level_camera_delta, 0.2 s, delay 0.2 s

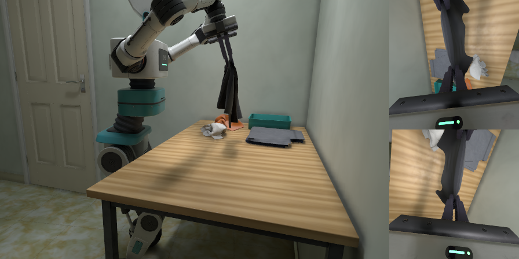R 141 -33 1066, 30 95 -4, 94 -31 -13, 7. L 163 -32 1232, 31 95 -4, -94 31 13, 8. Base. Camera 1120, 0 22 98, 100 -2 0

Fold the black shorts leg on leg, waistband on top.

R519501512499501495499 L521500512499501495497 B500500500
